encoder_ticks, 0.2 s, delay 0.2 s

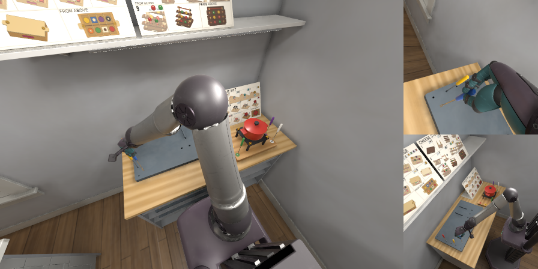R joints -18 25 18 108 -26 9 19, 494 303 252, 5 3 -100, 81 59 6, 2, tips 15 37 124, 24 50 125, 6 58 125, -10 38 58, -22 41 52. Torso joints 809. Base. Camera 14 125 831, 60 -26 -76, -39 -92 0
1847,2327,2249,3274,1753,2152,2266,2,15,37,124,24,50,125,6,58,125,-10,38,58,-22,41,52,809,0,0,2048

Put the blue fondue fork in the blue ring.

2141,2200,2386,3371,1875,2185,2145,0,16,46,121,23,47,123,6,53,123,-10,39,58,-21,41,52,809,0,0,2048
